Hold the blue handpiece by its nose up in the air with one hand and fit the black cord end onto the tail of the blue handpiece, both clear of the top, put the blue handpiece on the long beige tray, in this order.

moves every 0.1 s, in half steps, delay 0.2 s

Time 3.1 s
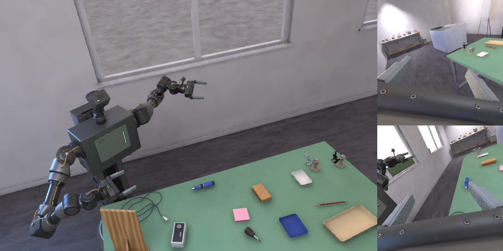C535 R401768518577507563561518423110e294797473 L505740689598507479479543413110e412776741

hold
hold
hold
hold
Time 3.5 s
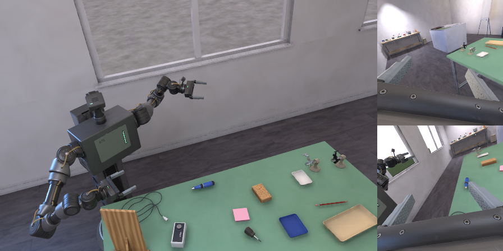C535 R401768519577507563561518423110e294797473 L505740689598507479479543413110e412776741

hold
hold
R521512507497502503496 L503510475502508505497
R543526517492506507489 L507520446501516512493
R563540525491508511500 L514530423503522517500
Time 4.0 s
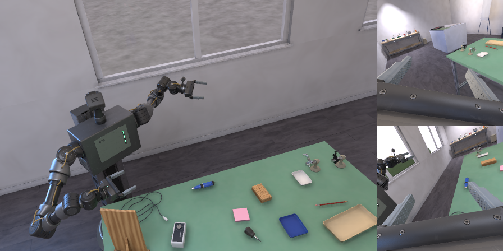C535 R402768519577508563561518423110e296797473 L505741687597508477476544413110e413775741

R577546529490508513493 L514538407504528520489
R581550530487510514500 L512540402503530521500
R582550533484512515492 L510538401505530522496
R581550530486512516500 L508538400505530522500e572468482
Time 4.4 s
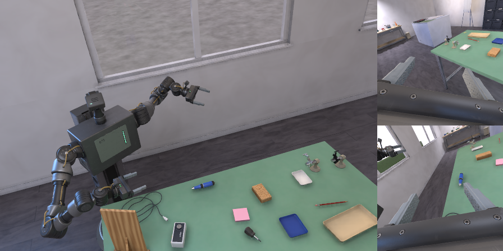C535 R418778525580520557554517418092e312798473 L508749668589522460454541421098e423768740

R581550530486510516493 L508538400503530521495e576472473
R582552531486510516500 L510538401503530523500e578476470
R584552532487512514493 L509538403505530522496
R581550530487512514500 L507536404505530522500
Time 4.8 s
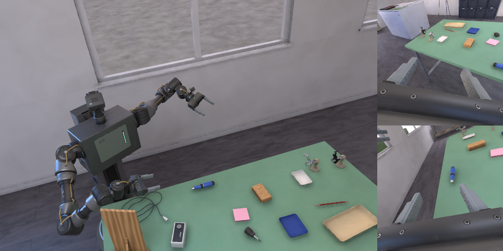C535 R436789532581534548546514413077e333798477 L510757646572538442431533435089e440761735

R580550532484510515493 L505536403503532521495
R581550530484510515500 L505536403503530521500
R581550530487512514492 L507536404503530521496
R582552531487512514500 L507536404505530522500
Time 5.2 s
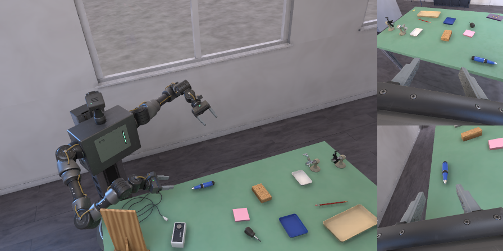C535 R454800539579547538539509408063e352796485 L512765625551550430414522454080e456756726

R581550530486510516494 L506536406503530521496
R576548531487510514500 L505534408503530521500
R569542527488510512497 L505532417504526520500
R554534521491510509500 L504524434502520514500
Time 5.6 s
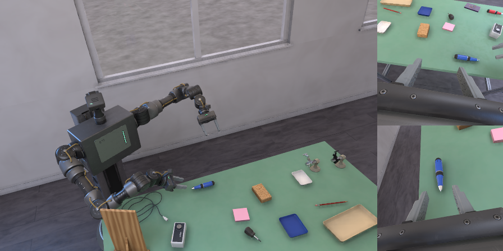C535 R471811546576559527531504405049e369792496 L513773604524559423403508476072e472753711

R538522513493506506500 L501514454502514510500
R517510506497504503500 L499506478500508504500
R504502502 L499500493499502502497
L498498499500500500500
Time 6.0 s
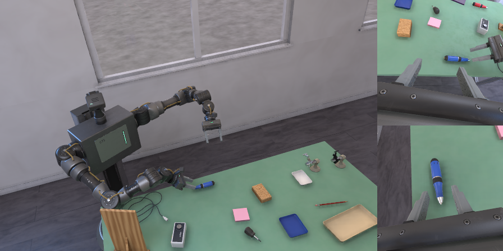C535 R480816549574564521527500404046e377789504 L514777594510562422401500488072e479752700

R499500502500500500500
R500500500
hold
L499500502
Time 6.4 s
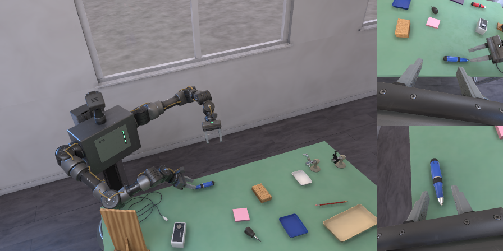C535 R480816549574564520526500404046e377789504 L514777593510562422401500488069e479752700

hold
hold
hold
R506518505500498500494
R510534511500498500490
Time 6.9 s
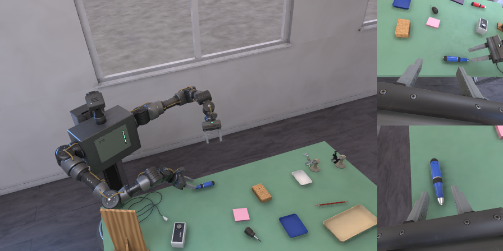C535 R480816549574564520526500404046e377789504 L514777594510562422401500488069e479752700

R510538511
R509532509
R509524504
R505520503
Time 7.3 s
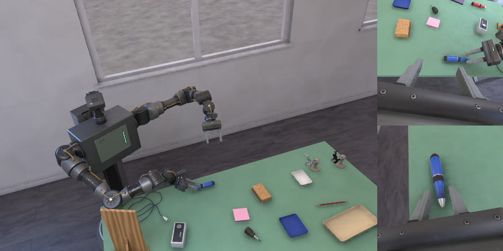C535 R482824551574564521527500404036e378792507 L514777594510562422401500488069e479752700

R502512501
hold
hold
R500500500500500500464
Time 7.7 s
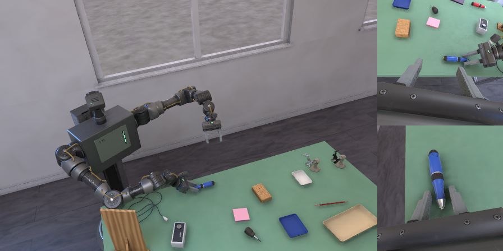C535 R483826552574564521527500404036e378794508 L514777594510562422401500488069e479752700

hold
hold
hold
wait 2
R498498499498498499500
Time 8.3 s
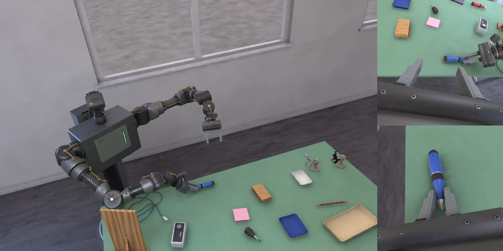C535 R483827552574564521527500404017e378794508 L514777594510562422401500488069e479752700

R495496497491496500500
R494492495486496502500
R491490491479494503500
R489488491472492503500
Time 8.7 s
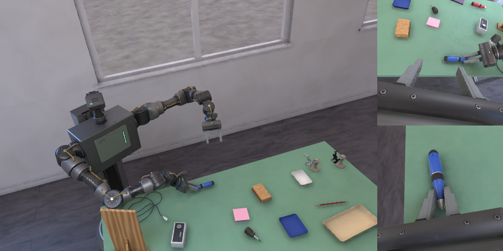C535 R483826551573566519529495405017e378792507 L514777594510562422401500488069e479752700

R489488491470492499500e509478500
R489490491469490497500e505484498
R489492491469488495500
R490492489470490493500
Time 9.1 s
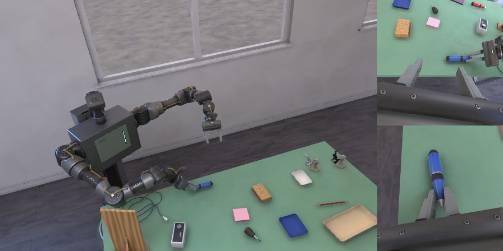C535 R480824549571570508536474410017e380786507 L514777594510562422401500488069e479752700

R491492491470490493500
R491492491472490494500 L497500497
R491490491472490494500 L484502477500506500500
R489490491470490493500 L469506453500512500497
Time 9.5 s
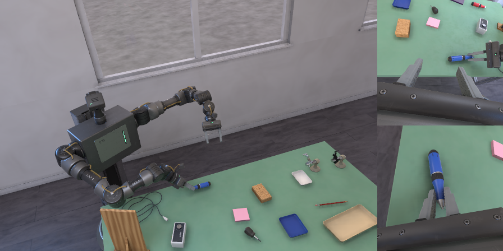C535 R478823547574567498541453421017e380783505 L514777593510562422401500488069e479752700

R490490489470490493500 L455510431500516500500e524494458
R490486489470488493500 L443514414500520500500
R488466492471490491500 L438514410500522500500
R482444492472492489500 L439516413500522500496
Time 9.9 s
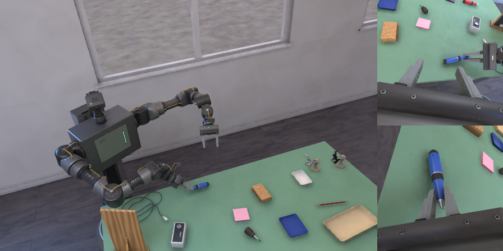C535 R476820545578562490544435438017e380779502 L505779580500562421400500499066e485752691

R466434487476490489500 L438514410498522499500
R448432478484488492500 L438512410500522500500
R433442469493488497500 L438512410500522500500e523498416
R424454465498488499500e450480446 L436512409500522500496
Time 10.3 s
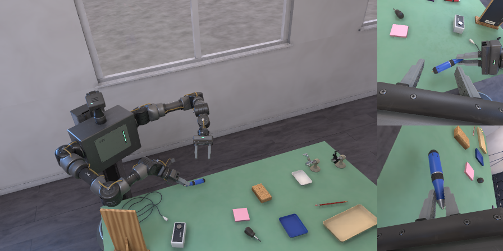C535 R469807542583554486543422454017e378771497 L492783560487562422401500516062e491753674

R420462463498488499500 L439514413500522500500
R420462463500488500500 L439516413500522500500
R422462464499488502500 L441514413498522499500
R422462464499488502500 L439512413498522499495
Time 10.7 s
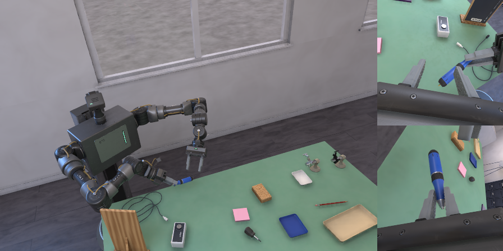C535 R452798534584554493547421460017e365766484 L478786541474562426405500533058e494753654

R419462465500486500500 L436514413500522500500
R419464465500486500500 L435516417500522500500
R420462463499488502500 L430518422500520500500
R420460463499488502500 L425520428500520500496
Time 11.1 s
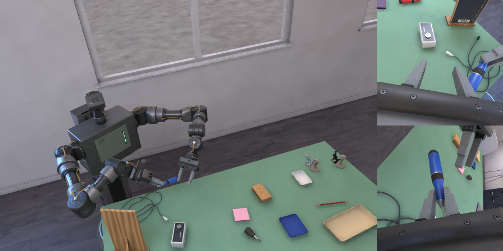C535 R435791527584555501551421466017e348760473 L464789522462562431413500548053e493754632

R419460465500486500500 L420522435501520498500
R419462465500486500500 L416524439501520498500
R419462465500488500500 L410528443500520500500
R419462465500488500500 L409530449500518500495
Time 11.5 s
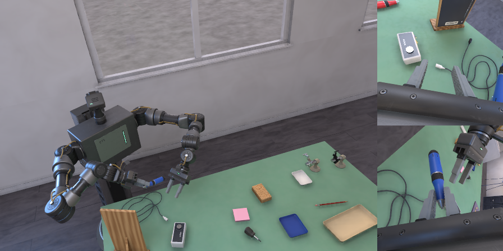C535 R418782519583556508555422472017e326756465 L447794507452563439421500561049e487755612

R421462466500486500500 L409528458499516497500
R421460466500486500500 L406530466499516497500
R419460465500486500500e376486511 L401532470501516498500
R419462465500488500500 L402534475501516498496
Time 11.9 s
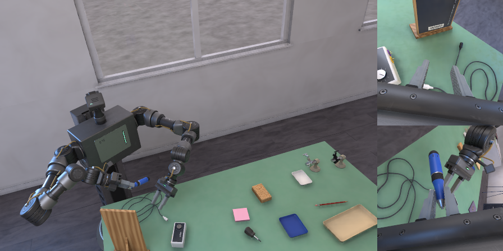C535 R400774512581556516558422479017e299754463 L426801497445563446430500572044e478759596

R419462465500488500500 L401534476501514498500
R419464465499486502500 L403538477503512499500
R424460465500486500500 L408536475500510500500
R431464468500488500500 L416538477
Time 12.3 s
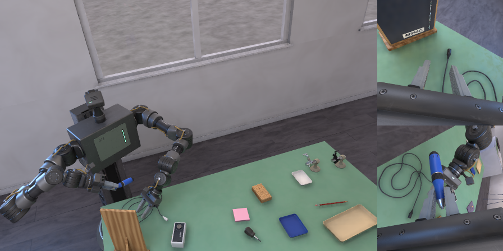C535 R382767504579557523561422486017e275751469 L405809491440564453439500579040e467761583

R445472477502492501500 L434530481500502500500
R463480485502494501500 L455520488
R482488492 L478512494
hold
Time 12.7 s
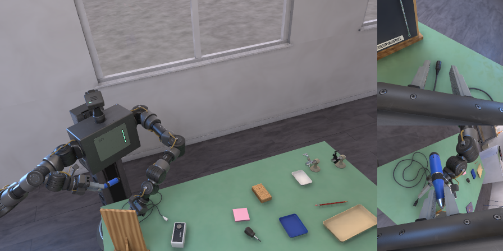C535 R370761499577557529562422490017e261750475 L390816487438565455441500581040e458766575

hold
hold
hold
hold
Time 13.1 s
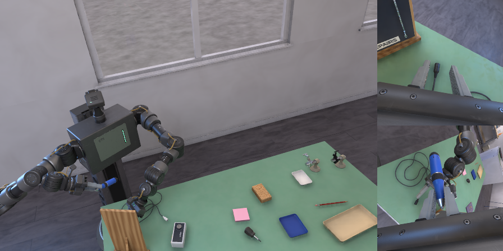C535 R370760499576558529562422490017e261750475 L389816487438564455441500581040e458766575

L495518496500498500493
L492536490500498500490
L490538489
L493532490
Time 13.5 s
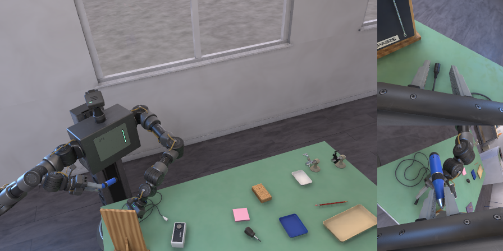C535 R370760499576558529562422490017e261750475 L388820486439564454440500580033e456768574

L494526493
L495520497
L498510499
hold
